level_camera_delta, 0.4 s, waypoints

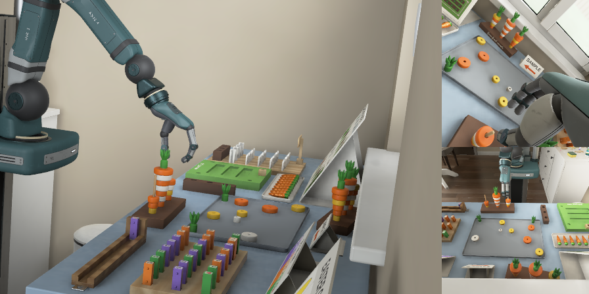R -77 370 1841, 0 100 0, 94 0 -35, 36, tips 15 21 125, 24 73 126, 6 72 126. Base. Camera 515, 2 18 98, 100 -10 0

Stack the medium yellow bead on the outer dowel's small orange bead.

R608580448500502500501t500499500i500499500m500500500
